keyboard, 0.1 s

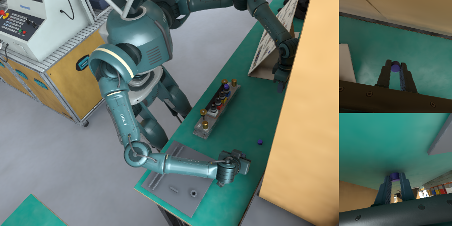R 126 943 517, 37 67 64, -87 1 49, 19. L 336 844 766, 1 100 0, -59 0 -81, 19. Base. Camera 961, -13 76 63, 99 17 0

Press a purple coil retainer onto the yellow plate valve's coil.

R> z14 L> a23 r7 w3 x8
